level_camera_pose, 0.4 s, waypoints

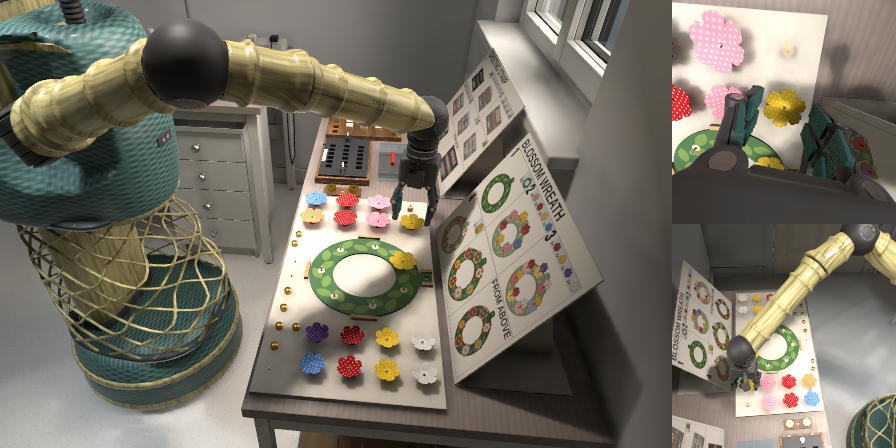R 180 632 861, -1 100 0, 95 1 -32, 61. Camera 694, 0 61 79, 100 0 0
R545658465499600500595501468061

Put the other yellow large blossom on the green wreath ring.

R545662465499600500595501468061
